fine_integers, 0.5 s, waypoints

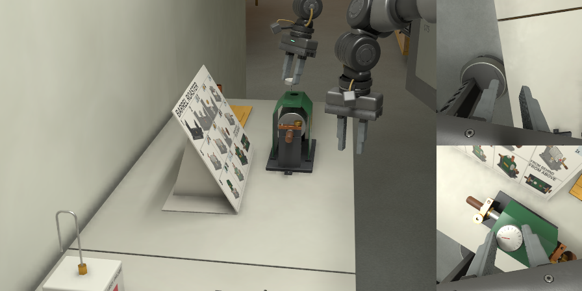R 463 -211 259, 23 12 -97, 48 -88 1, 36. L 434 294 248, 0 0 -100, 80 -61 0, 31. Base. Camera 817 1482 754, -7 -92 -38, -100 9 -3
46318,-21115,25899,-29638,-7604,-3990,3613,43357,29427,24825,-28152,-13943,-36,3086,0,0,0

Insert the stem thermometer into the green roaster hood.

45867,-20674,23999,-29579,-7573,-3925,3128,43405,29359,24809,-28144,-13940,-37,3086,-5,0,3
